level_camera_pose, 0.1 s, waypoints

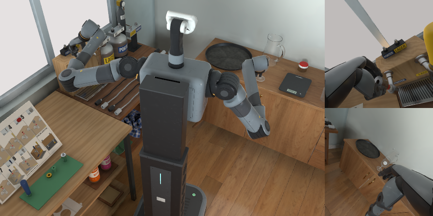R 509 1184 1491, 0 100 0, 32 0 95, 96, tips 17 -13 122, 29 106 123, 6 107 125, -18 107 121. L -484 1079 1609, -1 100 -3, 95 0 -31, 24, tips 17 -25 124, 25 -66 124, 6 -66 125, -14 -43 56. Base. Camera 1395, 0 68 73, 100 1 0
R627796623500600500532500595096t500500500i500500500m500500500r500500500 L379770652499600497595500469024t500500500i500500500m500500500r500500500 B500500500

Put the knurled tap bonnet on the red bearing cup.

L379776652499600497595500469009t502479494i499509498m500512495 B499500500
